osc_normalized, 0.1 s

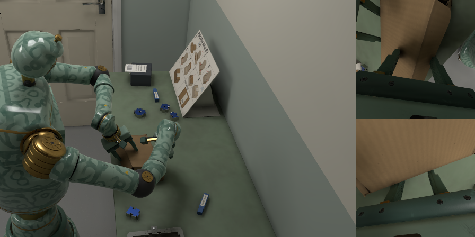R 524 -22 54, 0 33 -94, 1 94 33, 51. L 391 2 91, 45 0 -90, -90 0 -45, 67. Base. Camera 18 -1159 1245, 35 70 -62, 92 -40 8

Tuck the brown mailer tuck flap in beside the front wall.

[0.000, 0.000, 0.000, 0.000, 0.000, 0.000, 0.07, -0.024, 0.002, -0.035, 0.001, -0.032, 0.000, -0.31, 0.000, 0.000, 0.000]
